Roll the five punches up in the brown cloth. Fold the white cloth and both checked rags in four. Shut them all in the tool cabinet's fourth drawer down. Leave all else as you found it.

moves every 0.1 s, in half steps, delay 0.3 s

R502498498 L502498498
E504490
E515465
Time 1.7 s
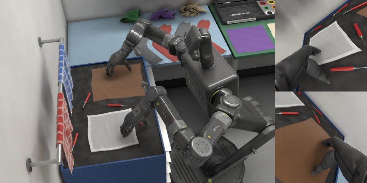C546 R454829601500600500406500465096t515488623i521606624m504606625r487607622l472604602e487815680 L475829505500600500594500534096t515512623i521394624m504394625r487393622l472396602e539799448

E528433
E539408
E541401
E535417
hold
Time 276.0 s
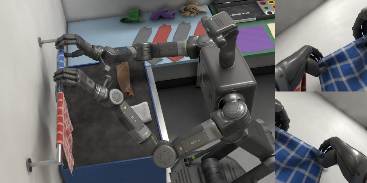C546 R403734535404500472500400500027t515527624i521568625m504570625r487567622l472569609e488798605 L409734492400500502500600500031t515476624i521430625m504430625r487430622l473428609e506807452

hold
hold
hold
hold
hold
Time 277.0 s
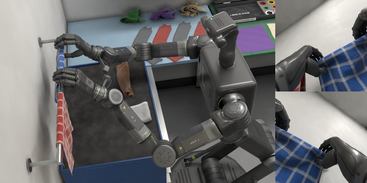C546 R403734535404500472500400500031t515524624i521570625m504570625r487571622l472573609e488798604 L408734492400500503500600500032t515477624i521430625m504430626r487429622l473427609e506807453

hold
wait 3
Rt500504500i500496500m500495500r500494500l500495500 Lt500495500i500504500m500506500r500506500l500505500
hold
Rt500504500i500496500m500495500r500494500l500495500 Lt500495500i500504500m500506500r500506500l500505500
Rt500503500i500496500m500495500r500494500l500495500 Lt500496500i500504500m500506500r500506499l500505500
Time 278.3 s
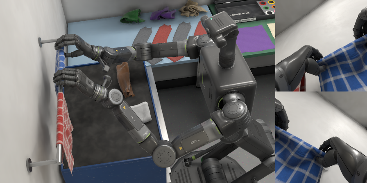C546 R403734535404500472500400500020t515528624i521564625m504563625r487562622l472565609e488798604 L408734492400500503500600500018t515471624i521436625m504439626r487438622l472435609e506807453

Rt500504500i500496500m500495500r500495500l501494500 Lt500495500i500505500m500505500r500506500l500505500
Rt500504500i500495500m500495500r500495500l500494500 Lt500494500i500505500m500506500r500506500l500505500
Rt500505500i500495500m500495500r500495500l500500499 Lt500497499i500506500m500506500r500506499l501500500
Rt500506500i500495500m500495500l501501499 Li500507499
Rt500502500i500495500m500495500 Lt500494498m500503498l501501499
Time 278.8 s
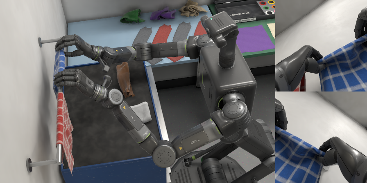C546 R403734535404500472500400500007t515534624i521557625m504554625r487552622l472556610e488798604 L408734492400500503500600500005t515465625i521444626m504447626r487448622l472443609e506807453

Rt500502499i499493499 Lt500488498i499506498m500503498l500501500
R502498499t500510498i499494498 Lt501486497i499506497
Rt501514497i499492497m500497498 Lm501503498
Li499507498m501504498r501502499
Ll500501499
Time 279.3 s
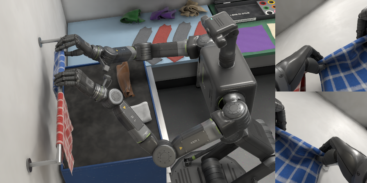C546 R403734535404500471500400500005t515532626i522556627m504549627r487549622l473557609e488798605 L409733492400500503500600500005t515467626i522445627m503450626r487451622l472444609e506806453

Rm501497498
hold
hold
Ll501500500
hold
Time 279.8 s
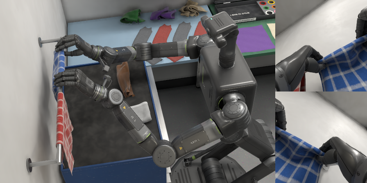C546 R403734535404500471500400500003t515534626i522555626m503549626r487549622l473557609e488798604 L408734492400500503500600500004t515466626i521444627m504450626r487450622l472443609e506806453

hold
hold
hold
hold
hold
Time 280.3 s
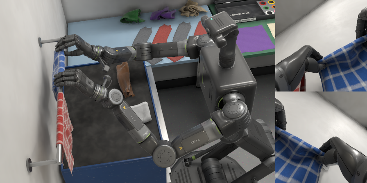C546 R403734535404500471500400500003t515534626i522555626m504549626r487549622l473557609e488798604 L409734492400500503500600500004t515466626i521444627m504450626r487450622l472443609e506806453

hold
hold
hold
hold
hold
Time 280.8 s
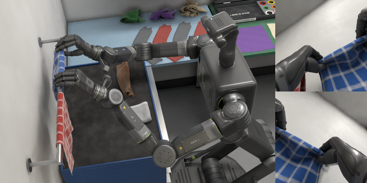C546 R403734535404500471500400500003t515534626i522555626m504549626r487549622l473557609e488798604 L409734492400500503500600500004t515466626i521444627m504450626r487450622l472443609e506806453

R506496500t501511497 L504498499t501489497
R508496500 L506498500i500507497
R511496499 L508498500
R513496499 L510498501m500504498
R515496500i499494498 L514496502
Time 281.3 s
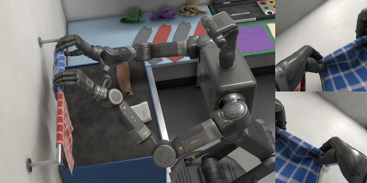C546 R403734535404500471500400500003t515534626i522555626m504549626r487549622l473557609e488798605 L409734492400500503500600500004t515466626i521444627m504450626r487450622l472443609e506806453

R516496500r501497499 L515496500
L516496500i499507498
R519496499 L518496501
R521494500 L520496502
R523494500 L520496502
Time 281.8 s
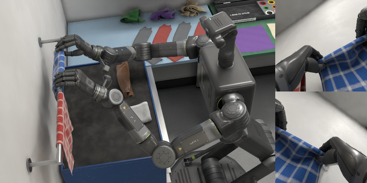C546 R403734535404500471500400500003t515534626i521555627m504549626r487550623l472557609e488798605 L409734492400501502501600500003t515465625i522444626m503450626r487450623l472442609e506806452

R508494500m500496498 L508494500
hold
hold
L508496500
R508496500
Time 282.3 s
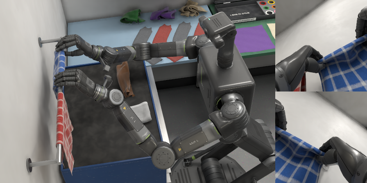C546 R403734535404501471500400499003t515534625i521556627m504550626r487551623l472558609e488798606 L409734492400501503501600500004t515465625i521443627m503449627r487450623l472442609e506807452

hold
hold
R511496499t500510497m501497498r501497498l501500500 L512496501501500502500t500491498i499507498m501503499l500501500
R513496499t500506498i500498499m500502499r500502499l500502500 L514496502t500495498i500503498m501498499r500498499l500498500
R515494500t500500499i500503499m500509499r500508499l499505500 L516496502t500500499i500498499m500492499r500492500l500496500
R516494500498500501500t500498499i500507499m500512499r501509499l499506500 L518494503t500503499i500496499m500489499r501489499l500496500
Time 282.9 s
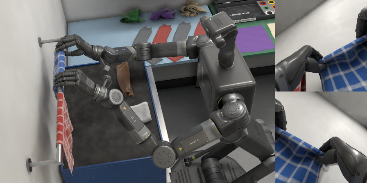C546 R403734535404500471500400500003t515534625i521555627m503550626r487551623l472557609e488798605 L409734492400501503501600500004t515465625i521443627m503450626r487450623l472442609e506807452

R516492500t500498499r501509499l500505500 L516494502499500502500t500503499i499496499m500491499r501491499
R512494501t501500499l501502500 L512494501t500502499i499497499r501494499l500497500
Ri500501500m500501500 Li500499500m500499500r500498500
Rt501504499 Lt501498499
Rt501505499i500499500 L502498499
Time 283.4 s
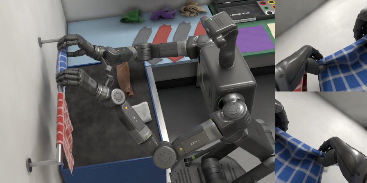C546 R405734535404500471500400501017t514529625i521561626m504561625r488560622l472564609e488799605 L411734493400500503500600500015t515470625i521439625m504439625r488439622l472438610e507808452

Rt500505499 Lr500501500
Rt500506499 Lt500498500
Lt500497500
Rt500507499
hold
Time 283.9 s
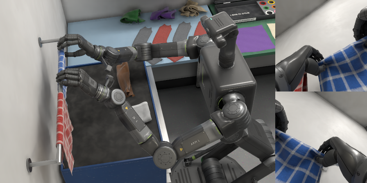C546 R405734535404500471500400501018t515529625i521562626m504562625r488563621l473564609e488799605 L411734492400499503499600500017t515470624i521438625m504438625r488437622l472435610e507808452

Rt500507498 Lt500497500
hold
Rt500508498 Lt500497500
Lt500496499
hold
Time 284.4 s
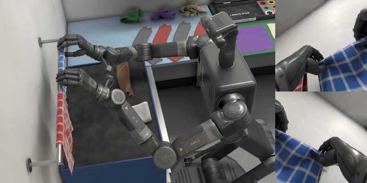C546 R405734535404500471500400501017t515530625i521562626m504562625r488563621l473564609e488799605 L411734492400499503499600500016t515469625i521438625m504438625r488438622l472435610e507808452

Rt501508498
Rt501509498
hold
hold
Rt501509498 Lt500496499
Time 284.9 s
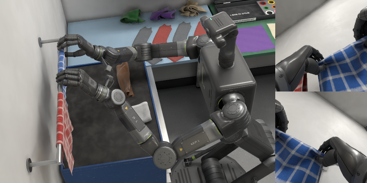C546 R405734535404500471500400501017t515530625i521562626m504562625r488563621l473564609e488799605 L411734492400499503499600500016t515469625i521438625m504438625r488438622l472435610e507808452

Rt501510498
Rt500506499i500497500m500497500r500498500l500497500 Lt500494499i500503500m500503500r500503500l500504500
Rt500502499i500494500m500495500r500495500l500495500 Lt500498500i500505500m500505500r500505500l500506500
Ri500494500m500495500l500495500 Li500506500m500505500r500505500l500506500
Rt500502499i500493499m500495500r500495500l500495500 Li500507500m500506500r500505500l500506500
Ri500493499m500495500r500495500l500495500 Li500508499m500506499r500506499l500506500
Ri500493499m500495500r500495500l500495500 Li500509499m500507499r500507499l500506499
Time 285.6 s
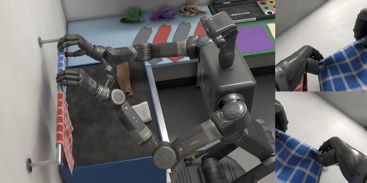C546 R405734535404500471500400501015t515530625i521560626m504561625r488562622l472562609e488799605 L411734492400499503499600500014t515469625i521439626m504440625r488439622l472438610e507808452

Rt500504500i499492499m500494500r500494500l500495500 Li500505499m500508499r500507499l500501499
Ri499497499m500493499r500494499l500495500 Lm501508499r500507499
Rm501492498r500492499l500495500 Lt500491498i499507498m501504498r501508499l501501500
Rt501512498i499493498m501495498l501499500 Lt501486497i499510497m501505497r501505498l501500500
Rt501516496i499491497m501495497r501495498l501498499 Lt501484496i499511496r501506497
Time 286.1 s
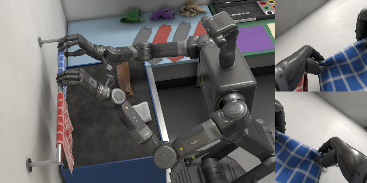C546 R406733535404499471501400501014t515525625i522555627m503555627r487555623l472554609e488799605 L412733492400499503499600500014t515473626i522444627m503445627r487445623l472446609e507808452

Ri499491497r501494497 Li499511497m500506497r501507497l500501500
Ri500491497m500494497 Lr501506498l499500500
R502504499r501495498 L502502501
R504504499 L504502501l500501500
L506504500r502507497
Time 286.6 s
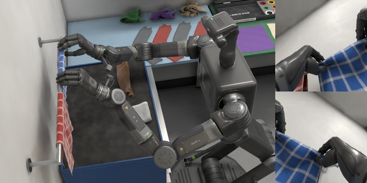C546 R406733535404499471501400500013t514525625i521554626m504553627r487553624l472551610e488799605 L411733492400499503499600500013t515472626i522444627m504445627r486446624l473445609e507808452

R506504500
R508504500 L508502500
R510504501 L510502501r501506497
Rt501515497
R512504501 L512502501
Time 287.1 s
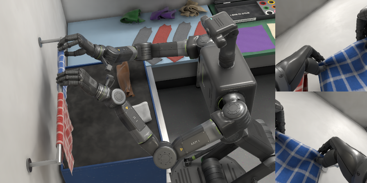C546 R406733535404499471501400500013t514526625i522554627m503553627r486553624l472551609e488799606 L412733492400499503499600500013t515472626i522444627m503445628r487445624l472445610e507808452

R514504502 L514502502
R515504500r501494497 L516502502
R515504500
R516502500 L518502503
R516502500 L518502503
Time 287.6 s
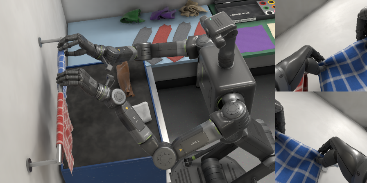C546 R406733535404499471501400500013t514526625i522555627m503554628r486554624l472551610e488799606 L412733492400499503499600500013t515472626i522444627m503444628r486445624l472445610e507808451

R516504500 L516502502
R512504501i498490497 L514502502l500501500
R506504502 L508504500
R496504501501502498500r501498499 L499506498r501504498
R496506499t501508498 L494504498r500501500l500501500
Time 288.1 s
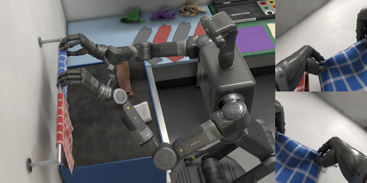C546 R408733535404499471501400500013t514526626i522553626m503554628r486554623l473549609e489799607 L414733493400499503499600500014t515473626i522445627m503443628r486444624l472446609e507808451

L498504499
R498504499 L498504499
R500504500i500496498m501497499 L501504498l500501500
R502504501 L501504498
L501504498r501502499
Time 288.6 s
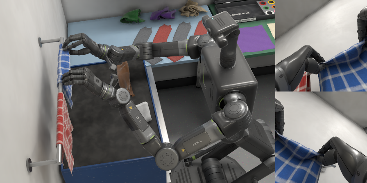C546 R410733536404499472501400500000t515534624i521548625m504550625r488548621l473549609e489800607 L416733493400499503499600500000t515464624i521451625m504449626r487450622l473447609e508809451

R502502499 L502504499l500501500
R504502499
L504502499r500501500
R504500499 Ll500501500
R504498499 L506500502
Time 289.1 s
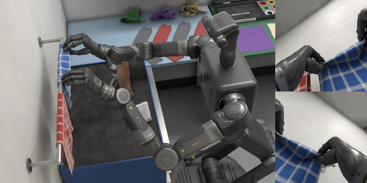C546 R410733536404500472500400500000t515535624i521549625m504550626r488548621l473549609e489800608 L416733493400499503499600500000t515464624i522451625m504448626r488450622l473448609e508809450

R506498500 L506500502
R508498502 L506500500l500501500
L506498500
R508496500 L508496500
R508496500 L508496500l500501499
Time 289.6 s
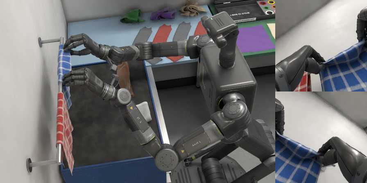C546 R411734536404500472500400500000t515535624i521549625m504549625r488548621l473549609e489800608 L417734493400499502499600500000t515464624i522451625m504449625r488451621l473450610e508809450

R508496500 L508496500
L508498500
R506498500 Ll500499500
hold
hold
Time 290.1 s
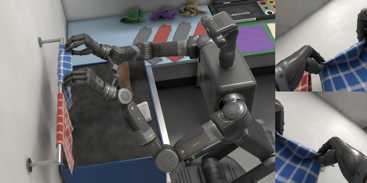C546 R412734536404500472500400500000t515535624i521549625m504549625r488548621l473549609e489800609 L418734493400499503499600500000t515464624i522451625m504450625r488451621l473451609e508810449

R504496501
Ll500499500
hold
hold
hold
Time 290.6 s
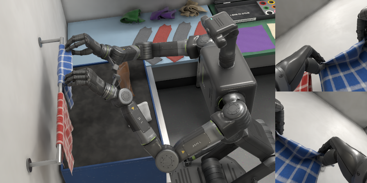C546 R412734536404500472500400500000t515535624i521549625m504549625r488548621l473549609e489800609 L418734493400499503499600500000t515464624i522451625m504450625r488451621l473450609e509810449

Ll499499500
hold
hold
hold
hold
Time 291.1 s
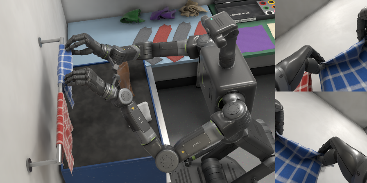C546 R413733536404500472500400500000t515535624i521549625m504549625r488548621l473549609e489800609 L418734493400499503499600500000t515464624i522451625m504450625r488451621l473449609e509810449

R512492501501500498500t501508498i499494498m500497499 L512490501501500498500t501491498i499505498m500502499r500501500
R520484502t501514496i499491497m500496498 L522484502501500496500t502486496i499508497m501504498r500501499
R534474505502500494500t501516494i498490496m500496498r500499500e500472521 L534472503502500494500t502483494i498510496r500502499
R542470506502500492500t502517494i498489496m500496498e500466523 L543468504500500492500m500505498
R548464507500500492500t502518494m500495498e500460523 L546462505500500492500t502483494i499511496m500505498
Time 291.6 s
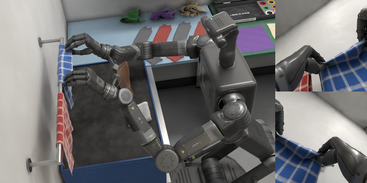C546 R413733536404500472500400500000t515535624i521549625m504549625r488548621l473549609e489800609 L418734493400499503499600500000t515464624i522451625m504450625r488451622l472449609e509809449

R548464505500498492500i499489495r500499500 L548466505500500492500
R546464507502498492500 L546464507500500492500
R546466507502500492500 L546464507500500492500t502482494i498510496m500505498e496460484
R546466507502500492500r500499500 L546464505500500492500
R546466505501500490500 L546466505501500490500
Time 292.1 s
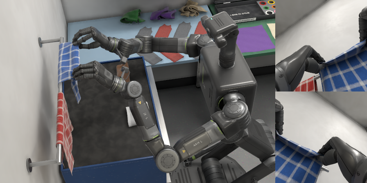C546 R421727537404505472495400500000t515535624i521548625m504547625r488548621l473549609e490792614 L427727494400505502505600501000t514463624i522451625m504450625r488454621l472449609e508803445

R548466507501500490500 L549468503501500488500i497511495m501506497
R550474508502500486500r500499499 L551474504502500486500
R550494508503500482500e506466516 L548494505503500482500
R544512506504500478500 L544514506504500478500
R530532504504500478500 L532530503502500478500
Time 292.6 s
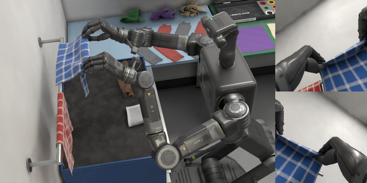C546 R432720539405513471487401498000t514536624i519549625m504547625r488546621l473549609e490784617 L437720496401513503513599501000t514462624i523452625m503451626r488454621l472449609e507793442

R516542502504500478500 L518542501502500478500
R506550500502500478500 L505548497502498480500
R498550499502500480500 L499550498503498480500
R492550498503500482500 L493550496503500482500e506514493
R488548499502500486500 L488548497502500484500
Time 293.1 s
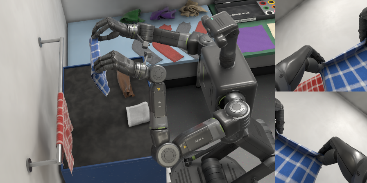C546 R441723540408528472472404496000t514536624i519549625m504547625r488545620l473549609e491779620 L447722497404528503528596504000t514462624i521450625m504451626r488454621l472449609e507790442

R486546498502500486500 L485548496502500486500
R482546497502500486500e502516507 L483546495502500486500
R478544496503500488500e503512505 L479546494501500488500
R478546496503500488500 L479546494501500488500
R478546496501500488500 L478546496501500488500
